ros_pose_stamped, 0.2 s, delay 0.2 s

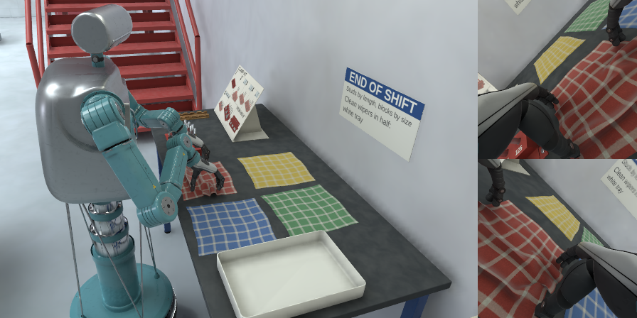R 376 -94 35, -6 0 -100, 100 -2 -6, 85, tips 15 -4 124, 21 97 125, 5 96 126. L 377 118 35, -6 1 -100, -100 2 6, 85, tips 15 3 124, 21 -97 125, 4 -97 125. Base. Camera 105 -1269 834, 28 83 -49, 95 -31 2
right_pose: {position: {x: 0.3757, y: -0.0941, z: 0.0352}, orientation: {x: -0.713, y: -0.701, z: 0.021, w: 0.022}}
right_gripper: {position: 0.0854}
right_thumb: {thumb_x: 0.0150, thumb_y: -0.0039, thumb_z: 0.1244}
right_index: {index_x: 0.0210, index_y: 0.0967, index_z: 0.1249}
right_middle: {middle_x: 0.0045, middle_y: 0.0964, middle_z: 0.1257}
left_pose: {position: {x: 0.3765, y: 0.1176, z: 0.0349}, orientation: {x: 0.698, y: -0.715, z: -0.026, w: 0.019}}
left_gripper: {position: 0.0855}
left_thumb: {thumb_x: 0.0152, thumb_y: 0.0034, thumb_z: 0.1242}
left_index: {index_x: 0.0213, index_y: -0.0975, index_z: 0.1250}
left_middle: {middle_x: 0.0044, middle_y: -0.0967, middle_z: 0.1251}
base: {forward: 0.0000, left: 0.0000, turn_left: 0.000}

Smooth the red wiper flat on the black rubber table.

right_pose: {position: {x: 0.3762, y: -0.0942, z: 0.0229}, orientation: {x: -0.713, y: -0.700, z: 0.022, w: 0.022}}
right_gripper: {position: 0.0853}
right_thumb: {thumb_x: 0.0152, thumb_y: -0.0042, thumb_z: 0.1245}
right_index: {index_x: 0.0214, index_y: 0.0974, index_z: 0.1254}
right_middle: {middle_x: 0.0046, middle_y: 0.0966, middle_z: 0.1257}
left_pose: {position: {x: 0.3768, y: 0.1167, z: 0.0224}, orientation: {x: 0.698, y: -0.715, z: -0.025, w: 0.020}}
left_gripper: {position: 0.0860}
left_thumb: {thumb_x: 0.0150, thumb_y: 0.0041, thumb_z: 0.1241}
left_index: {index_x: 0.0221, index_y: -0.0979, index_z: 0.1243}
left_middle: {middle_x: 0.0044, middle_y: -0.0969, middle_z: 0.1251}
base: {forward: 0.0000, left: 0.0001, turn_left: 0.000}
